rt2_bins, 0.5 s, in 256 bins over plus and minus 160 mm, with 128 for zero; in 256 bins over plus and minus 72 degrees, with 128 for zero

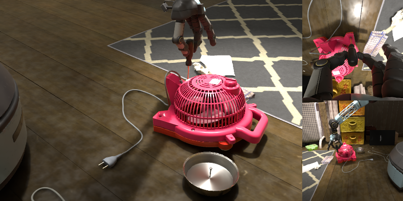R 839 269 216, 12 -13 -98, 77 64 1, 19, tips 0 -23 174, 30 95 176, 0 19 177, -30 95 176. Camera 544 -824 707, 12 84 -53, 99 -14 1

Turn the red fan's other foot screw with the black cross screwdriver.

0 130 124 130 133 127 37 248 128 128 128 128 128 128 128 128 128 128 128 128
